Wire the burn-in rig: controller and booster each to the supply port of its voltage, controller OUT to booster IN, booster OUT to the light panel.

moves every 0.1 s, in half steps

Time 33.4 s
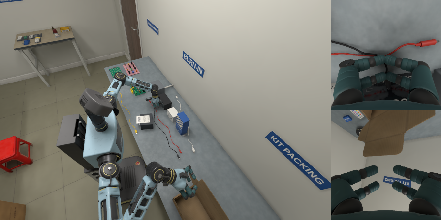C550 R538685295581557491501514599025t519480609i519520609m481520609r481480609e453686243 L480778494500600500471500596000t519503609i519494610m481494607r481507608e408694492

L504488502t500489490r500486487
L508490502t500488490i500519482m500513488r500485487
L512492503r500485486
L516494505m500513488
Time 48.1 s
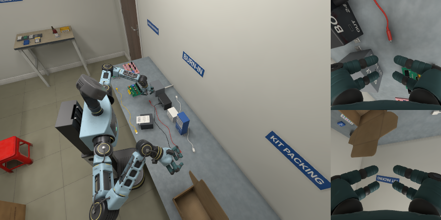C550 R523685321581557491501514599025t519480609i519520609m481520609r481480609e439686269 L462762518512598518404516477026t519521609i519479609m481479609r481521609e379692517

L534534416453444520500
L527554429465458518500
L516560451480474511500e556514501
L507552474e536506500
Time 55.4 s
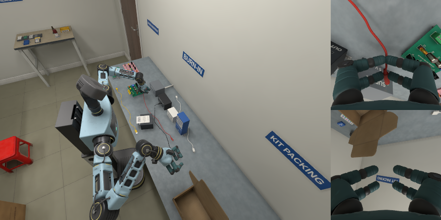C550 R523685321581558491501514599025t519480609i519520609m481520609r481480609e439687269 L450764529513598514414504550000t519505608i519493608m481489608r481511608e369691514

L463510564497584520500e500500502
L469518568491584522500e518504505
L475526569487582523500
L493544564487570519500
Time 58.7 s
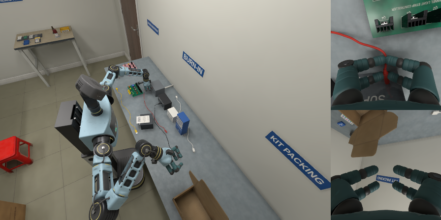C550 R523685320581557491501514599025t519480609i519520609m481520609r481480609e439687269 L454777551500600501467500595000t519505608i519493608m481489608r481511608e391695518

hold
hold
hold
L506498502
L508498502
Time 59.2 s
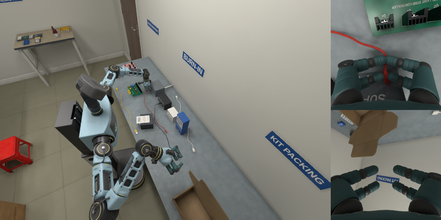C550 R523685320581557491501514599025t519480609i519520609m481520609r481480609e439687269 L455777551500600501467500594000t519505608i519493608m481489608r481511608e391696518

hold
L506498502
L502500500
L498500500
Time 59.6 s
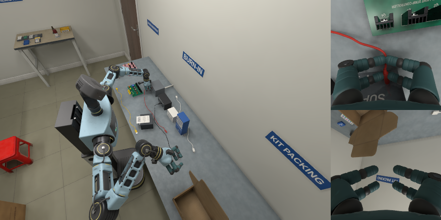C550 R523685320581557491501514599025t519480609i519520609m481520609r481480609e439687269 L455777551500600501467500594000t519505608i519493608m481489608r481511608e391696518

L496500498
L494500496
hold
hold
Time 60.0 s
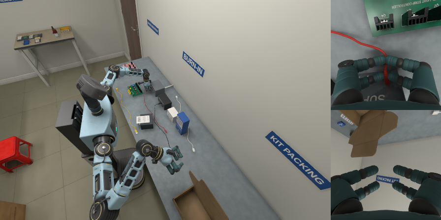C550 R524686321581558491501514599025t519480609i519520609m481520609r481480609e439686269 L455778551500600500467500594000t519505608i519493608m481489608r481511608e390695518

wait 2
Lt500497496i500507493m500507494r500493494
Lt500507500i500495499m500498499r500503499
Lt500514501i500487501m500491501r500509501
Lt500515501i500485501m500490501r500510501
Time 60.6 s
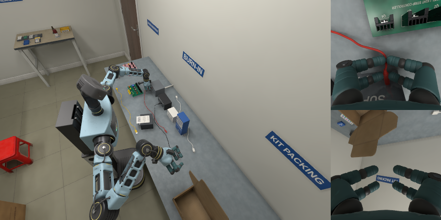C550 R524685321581557491501514599025t519480609i519520609m481520609r481480609e439686269 L454778551500600500467500594005t519511608i519490608m481487608r481514607e390695518

L496498498m500490502r500509502
Lt500504500i500494500m500495501r500504501
Li500498500m500499500
hold
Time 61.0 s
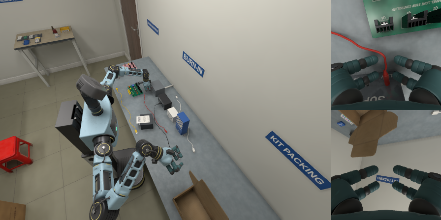C550 R524685321581557491501514599025t519480609i519520609m481520609r481480609e439686269 L454778551500600500467500594026t519521609i519479609m481479609r481521609e390695518

hold
L498494498
L496480496
L492460494500500498500
L487428487503504488500
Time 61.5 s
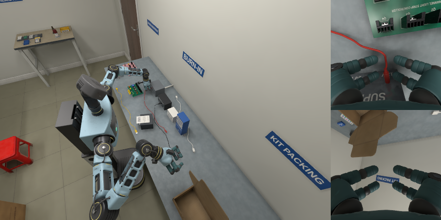C550 R524685321581557491501514599025t519480609i519520609m481520609r481480609e439686269 L454775550500600500467500594026t519521609i519479609m481479609r481521609e389695518

L487402477507510474500
L494398456514514455500
Re502498500 L505412438519518443500e370484466
L520438417525520435500e378492460
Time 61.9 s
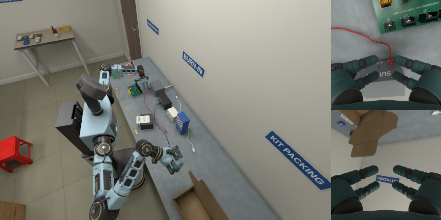C550 R523685321581557491501514599025t519480609i519520609m481520609r481480609e439686269 L453761545520598507473499596026t519521609i519479609m481479609r481521609e372691515

L534460404527520433500e396498459
L541478398525522439500e422498464
L543488400524522447500e447502472
Re498498500 L534494414518518461500
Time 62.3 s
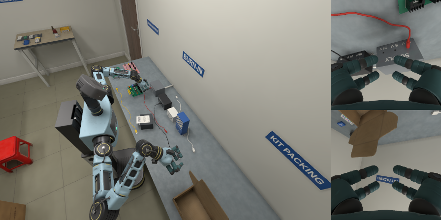C550 R523686321581558491501514599025t519480609i519520609m481520609r481480609e439687269 L460755531552584517482491598026t519521609i519479609m481479609r481521609e358691509

L525498435513514475500
L514498461507508486500
hold
L502500492
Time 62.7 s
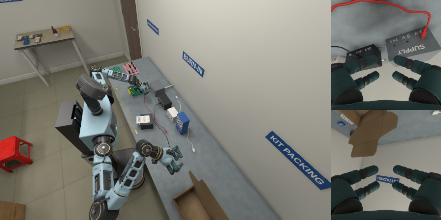C550 R524685321581557491501514599025t519480609i519520609m481520609r481480609e439686269 L463755523562577518487487598026t519521609i519479609m481479609r481521609e356690509

hold
hold
hold
B501496500
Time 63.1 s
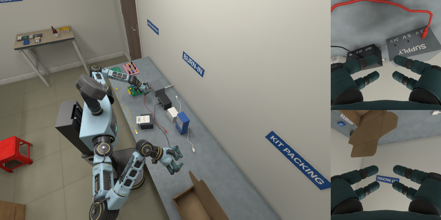C550 R524685321581557491501514599025t519480609i519520609m481520609r481480609e439686269 L463755523562576518487487598026t519521609i519479609m481479609r481521609e356690508

B503486500
B507472500
B511459500
B513449499
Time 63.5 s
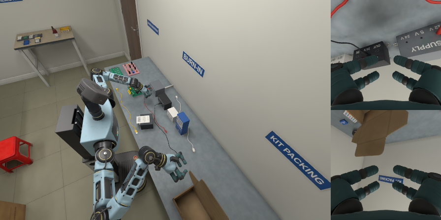C550 R529685309581557491501514599025t519480609i519520609m481520609r481480609e443686259 L469755511562576518487487598026t519521609i519479609m481479609r481521609e361690499

B514443499
B514443500
B514448500
B511456500
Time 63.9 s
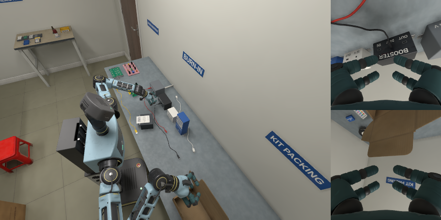C550 R541686286581558491501513599025t519480609i519520609m481520609r481480609e455686238 L482755489562576518487487598026t519521609i519479609m481479609r481521609e373690477

B508468500
B504483500
hold
hold
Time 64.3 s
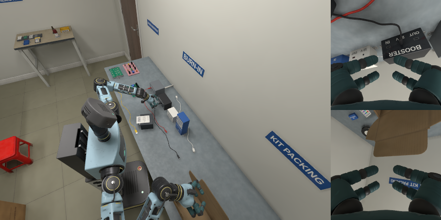C550 R544686280581557491501514599025t519480609i519520609m481520609r481480609e460686229 L484755483562576518487487598026t519521609i519479609m481479609r481521609e377690469

hold
hold
hold
hold
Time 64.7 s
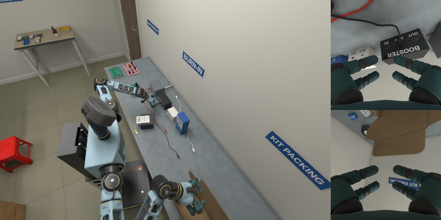C550 R544686281581558491501514599025t519480609i519520609m481520609r481480609e459686230 L484755483562576518487487598026t519521609i519479609m481479609r481521609e377690469

hold
hold
hold
hold
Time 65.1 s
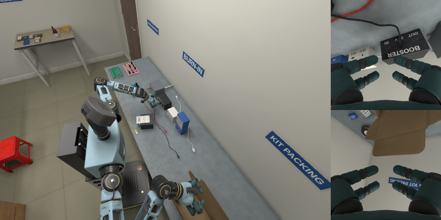C550 R544685281581557491501514599025t519480609i519520609m481520609r481480609e459686229 L484755484562576518487487598026t519521609i519479609m481479609r481521609e377690469

hold
L507498480504504498500
L516498457508508498500
L530498421516516499500
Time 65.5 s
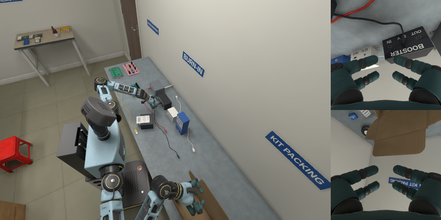C550 R544685281581557491501514599025t519480609i519520609m481520609r481480609e459686230 L486755480563576518490485598026t519521609i519479609m481479609r481521609e378690470

L543498390520524503500
L552498367524530505500
L557496357526534507500
L557496355528534509500
